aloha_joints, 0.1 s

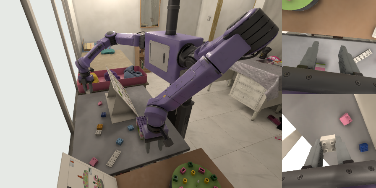R joints 95 56 66 93 -65 -82 2, 528 -308 140, 1 0 -100, -85 53 0, 30. L joints 152 49 -6 125 -63 -46 -57, 380 360 153, 0 0 -100, 97 -26 0, 47. Torso joints 827. Base. Camera 615 673 667, -41 -75 -53, -88 48 0
[2.648, 0.860, -0.097, 2.174, -1.093, -0.808, -0.989, 0.50, 1.653, 0.969, 1.145, 1.616, -1.131, -1.427, 0.029, 0.32, 0.827, 0.000, 0.000, 0.000]

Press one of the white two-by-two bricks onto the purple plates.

[2.632, 0.861, -0.093, 2.170, -1.106, -0.797, -0.985, 0.50, 1.802, 0.995, 1.177, 1.770, -0.998, -1.615, 0.176, 0.22, 0.831, 0.000, 0.000, 0.000]
